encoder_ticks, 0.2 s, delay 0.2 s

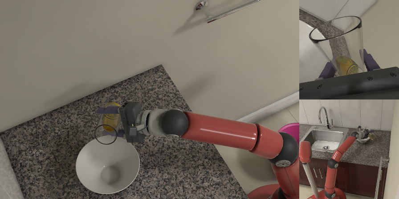R joints -16 11 -1 61 -18 39 136, 685 134 152, 94 7 -33, 32 -45 83, 62. Torso joints 86. Camera 283 784 1417, 20 -51 -84, -95 -32 -3
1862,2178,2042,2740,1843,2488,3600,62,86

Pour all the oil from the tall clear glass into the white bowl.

1816,2168,2015,2780,1695,2454,3570,52,86
